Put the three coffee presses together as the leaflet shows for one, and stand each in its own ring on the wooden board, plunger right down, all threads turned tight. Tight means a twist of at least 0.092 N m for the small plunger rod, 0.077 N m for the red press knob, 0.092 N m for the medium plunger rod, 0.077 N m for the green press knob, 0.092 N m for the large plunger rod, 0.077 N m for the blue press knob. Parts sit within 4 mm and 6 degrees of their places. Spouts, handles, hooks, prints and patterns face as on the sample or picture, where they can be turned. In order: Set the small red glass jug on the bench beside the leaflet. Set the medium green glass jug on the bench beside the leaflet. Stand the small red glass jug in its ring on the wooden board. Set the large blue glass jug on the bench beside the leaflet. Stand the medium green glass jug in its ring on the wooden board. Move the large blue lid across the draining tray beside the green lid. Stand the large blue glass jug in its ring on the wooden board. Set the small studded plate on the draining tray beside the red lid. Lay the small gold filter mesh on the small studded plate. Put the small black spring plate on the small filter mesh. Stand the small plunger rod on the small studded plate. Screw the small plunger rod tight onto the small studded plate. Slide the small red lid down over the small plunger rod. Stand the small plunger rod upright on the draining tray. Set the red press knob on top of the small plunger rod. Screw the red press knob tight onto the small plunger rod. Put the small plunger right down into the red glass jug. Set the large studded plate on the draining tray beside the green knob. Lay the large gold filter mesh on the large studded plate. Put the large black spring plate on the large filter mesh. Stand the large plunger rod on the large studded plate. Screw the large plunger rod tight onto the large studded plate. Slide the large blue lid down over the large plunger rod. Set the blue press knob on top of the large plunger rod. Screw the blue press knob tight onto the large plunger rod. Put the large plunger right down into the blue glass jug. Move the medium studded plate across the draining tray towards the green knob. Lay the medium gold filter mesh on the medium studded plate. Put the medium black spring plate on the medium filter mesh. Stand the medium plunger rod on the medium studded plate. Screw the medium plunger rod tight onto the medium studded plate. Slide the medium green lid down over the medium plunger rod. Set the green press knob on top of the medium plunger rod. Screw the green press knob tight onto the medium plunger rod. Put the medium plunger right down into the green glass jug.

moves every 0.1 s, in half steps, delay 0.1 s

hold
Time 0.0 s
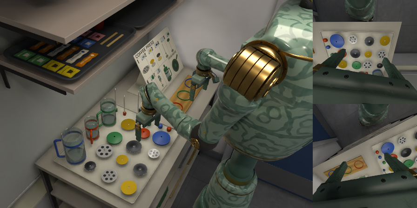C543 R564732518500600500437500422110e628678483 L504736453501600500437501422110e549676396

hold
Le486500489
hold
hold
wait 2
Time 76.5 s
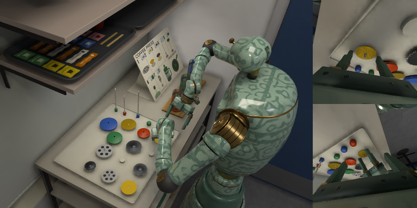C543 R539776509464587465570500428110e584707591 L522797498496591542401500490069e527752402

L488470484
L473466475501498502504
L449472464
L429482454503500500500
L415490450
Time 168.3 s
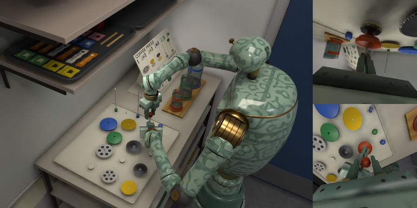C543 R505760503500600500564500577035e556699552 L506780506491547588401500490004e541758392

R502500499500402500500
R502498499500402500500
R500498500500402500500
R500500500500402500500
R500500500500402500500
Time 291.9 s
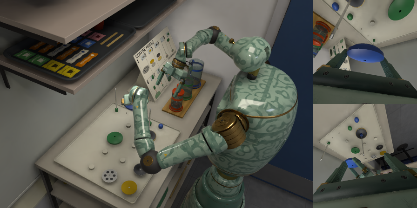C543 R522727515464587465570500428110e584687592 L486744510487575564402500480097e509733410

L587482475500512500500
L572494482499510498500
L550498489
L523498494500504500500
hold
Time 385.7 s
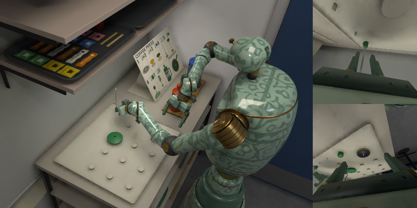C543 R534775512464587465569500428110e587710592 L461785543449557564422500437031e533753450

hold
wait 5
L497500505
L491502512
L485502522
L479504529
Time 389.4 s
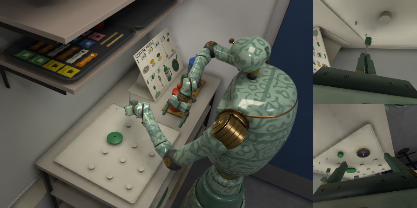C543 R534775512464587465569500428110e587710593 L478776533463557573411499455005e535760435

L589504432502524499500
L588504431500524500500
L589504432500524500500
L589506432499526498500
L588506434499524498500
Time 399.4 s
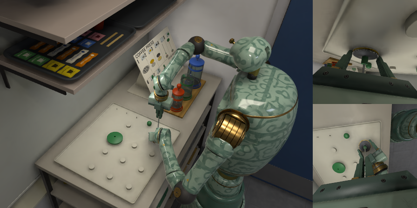C543 R516757500500600500588500453005e558684555 L518797502493576565401500489072e545762397

R500504500501610502500
R500504500501610502500
R500506500501610502500
R500506500501610502500
R500506500501612502500
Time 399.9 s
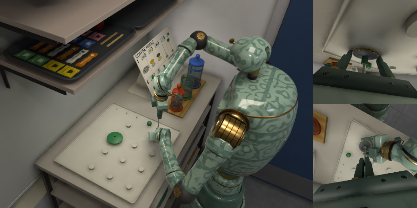C543 R516757500500600500507500400005e558675551 L518797502493576565401500489072e545762397

R500506500501612502500e501478479
R500506500503610500500e500494490
R500506500501612502500e498504497
R501506502501612502500
R501506502501604502500
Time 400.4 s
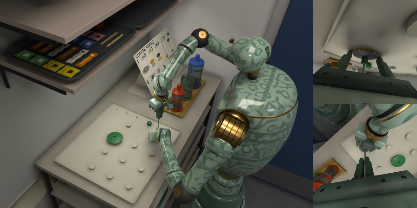C543 R516757500500600500419500442005e559670547 L518798502493576565401500489072e545762398

R501506502502566499500 L502500499
R501506502502524499500
hold
hold
R501506502502498499510
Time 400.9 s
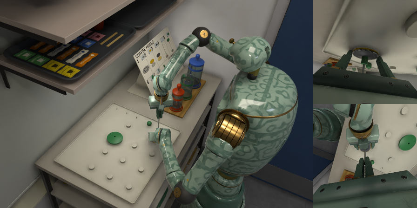C543 R516757500500600500402500478005e559666544 L518798502493576565401500489072e545762397

R500506500500498500509
L500500500
R502500499
R502498499502474499500
R502498499502430499500
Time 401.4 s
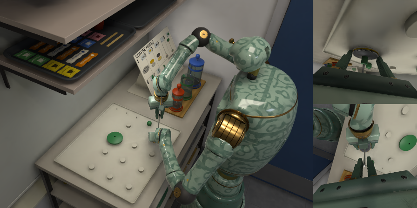C543 R516758500500600500403500476014e559667545 L518798502493576565401500489072e545762397

R500500500500398500500
R500498500499388498500
R500498500499386498500
R500498500500384500500
R500500500500384500500
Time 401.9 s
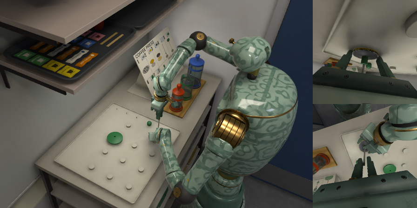C543 R516758500500600500461500408014e558675551 L518798502493576565401500489072e545762397

R500500500499386498500
R499500498499388498500
R499500498500386500500
R500500500500386500500
R500498500500386500500
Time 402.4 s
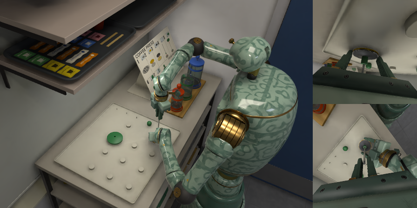C543 R516758500500600500560500420014e558686556 L518798502493576565401500489072e545762397

R500498500502386499500
R502500499502386499500
R502500499500386500500
R500500500500386500500
R500500500500384500500
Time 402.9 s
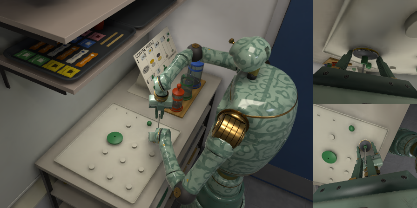C543 R516758500500600500599500512014e558696558 L518798502493576565401500489072e545762397

R500500500502386499500
R500498500502386499500
R500498500500386500500
R500500500500384500500
R500500500500386500500
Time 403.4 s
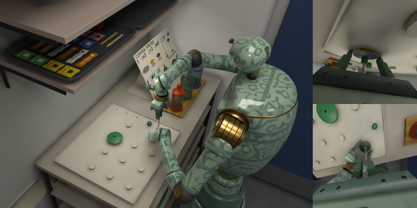C543 R516758500500600500539500592014e558705558 L518798502493576565401500489072e545762397

R502498499500386500500
R502498499500386500500e505538491
R500500500502386499500
R499500498502386499500
R499500498500386500500
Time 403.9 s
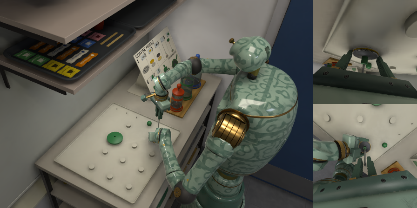C543 R516758500500600500440500580014e560714556 L518798502493576565401500489072e545762397

R500500500500386500500
R501500502500410500500e506530488
R500500500500454500500
hold
R500498500
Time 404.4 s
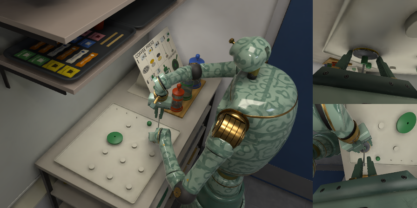C543 R516758500500600500402500520014e561722553 L518798502493576565401500489072e545762397

R502498499501502502487
hold
R500500500500500500500
hold
R498498501501524502500
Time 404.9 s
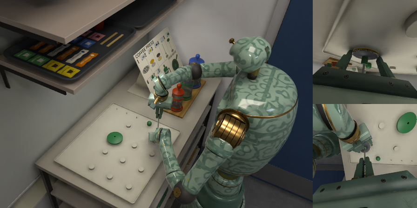C543 R517758500501600500402501521005e561721553 L518798502493576565401500489072e545762397

R500500500500570503500
R500500500500602503500
R501500502500612503500e496470514
R501500502501614502500
R501500502500616500500
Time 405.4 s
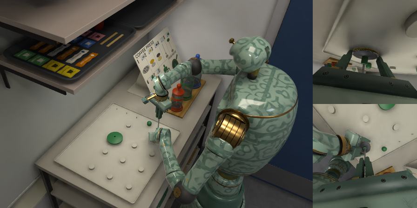C543 R516758500500600500442500581005e560716555 L518798502493576565401500489072e545762397

R502500499500614500500
R502500499500614500500e495468507
R502500499500614500500
R502500499500614500500
R503500498498614501500
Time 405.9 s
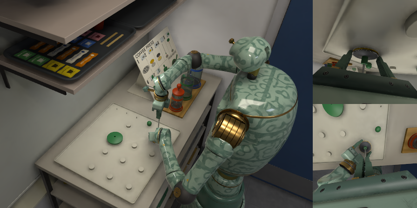C543 R516758500500600501541500591005e559707558 L518797502493576565401500489072e545762397

R503502498498614501500
R502502499498614501500
R500502497498614501500e498474497
R500502497498614501500
R500502497498614501500
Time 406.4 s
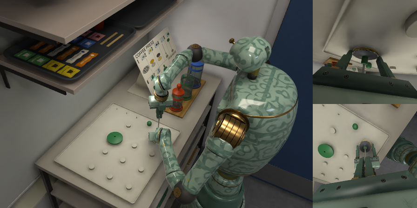C543 R517758500500600501599500510005e558697558 L518797502493576565401500489072e545762397

R499504498498614501500
R500504500501614502500
R500504500501614502500
R500504500501614502500
R500504500501614502500
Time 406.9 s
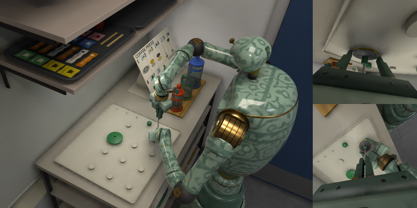C543 R517758500500600500559500419005e558688556 L518797502493576565401500489072e545762397

R500504500501614502500
R500504500500614500500
R500506500500614500500
R500506500501616502500
R501506502501614502500
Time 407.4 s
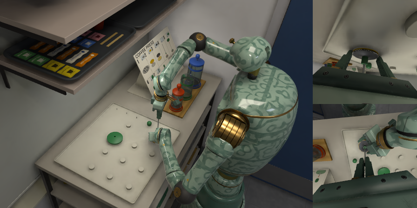C543 R516758500500600500460500409005e558677552 L518798502493576565401500489072e545762397

R501506502501612502500
R501506502501614502500
R501506502500590500500
R501506502502546499500
hold
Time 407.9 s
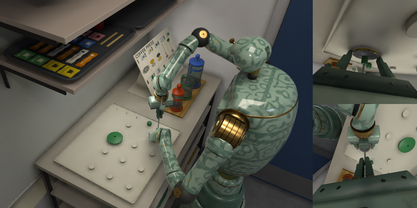C543 R516758500500600499403500476005e559668546 L518798502493576565401500489072e545762397

hold
hold
R501504502500498500510
R501504502500498500509
hold
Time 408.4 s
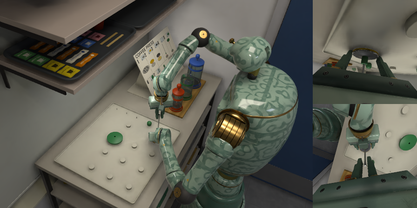C543 R516758500500600500402500478015e559668546 L518798502493576565401500489072e545762397

R502500499
R500500497500474500500
R499498498500430500500
R500498500500398500500
R500500500500386500500
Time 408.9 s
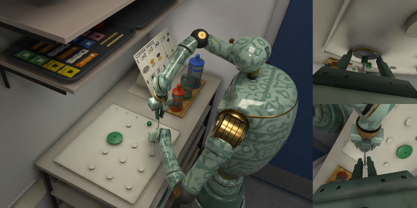C543 R516758500500600500415500448014e559670548 L518798502493576565401500489072e545762397

R500500500499386498500e497534522
R500498500499386498500
R500498500500384500500
R502500499500384500500
R500500500502386499500
